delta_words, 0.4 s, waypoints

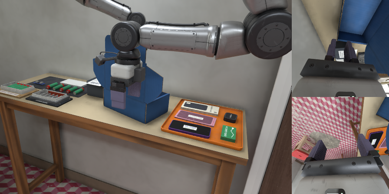R -42 239 584, 0 100 0, 37 0 93, 89. L -34 220 968, 0 100 -1, -62 0 -78, 26. Base. Camera 1228, 2 37 93, 100 -5 0

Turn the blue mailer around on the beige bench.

R right 5 down 39 L right 1 down 41 B500500500
